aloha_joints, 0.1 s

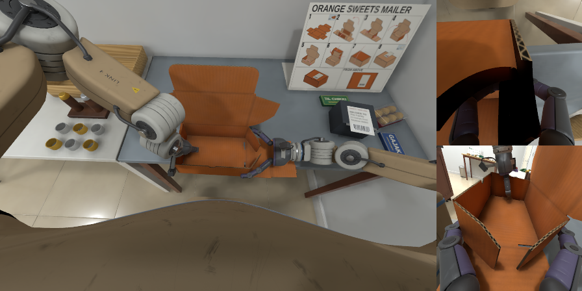R joints 41 50 -84 100 -12 28 118, 311 -76 843, 7 97 -23, 99 -3 16, 126, tips 0 -82 140, 0 87 137. L joints 94 5 -123 121 -69 -32 116, 326 139 805, 34 1 -94, 1 100 2, 5, tips 0 13 129, 0 -8 128. Torso joints 487. Base. Head 3 63. Camera 84 0 1336, 45 2 -89, 4 -100 0
[1.639, 0.080, -2.150, 2.120, -1.209, -0.560, 2.017, 0.04, 0.000, 0.013, 0.129, 0.000, -0.008, 0.128, 0.710, 0.880, -1.467, 1.742, -0.201, 0.480, 2.054, 1.00, 0.000, -0.082, 0.140, 0.000, 0.087, 0.137, 0.487, 0.000, 0.000, 0.000, 0.044, 1.103]

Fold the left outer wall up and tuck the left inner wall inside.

[1.607, 0.080, -2.175, 2.105, -1.196, -0.612, 2.008, 0.00, 0.000, 0.009, 0.127, 0.000, -0.002, 0.126, 0.717, 0.877, -1.469, 1.736, -0.210, 0.487, 2.055, 1.00, 0.000, -0.061, 0.148, 0.000, 0.049, 0.149, 0.487, 0.000, 0.000, 0.000, 0.044, 1.103]
